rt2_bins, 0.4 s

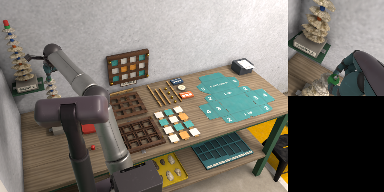R 661 197 369, 0 17 -98, 100 -2 0, 10, tips 15 30 124, 15 65 126, 7 45 63, -10 42 56, -22 41 51. Base. Camera -525 164 1152, 71 -30 -64, -38 -92 1

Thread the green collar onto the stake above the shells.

0 128 128 128 128 128 128 158 129 109 128 128 147 128 128 128 133 128 125 131 128 127 132 128 128 128
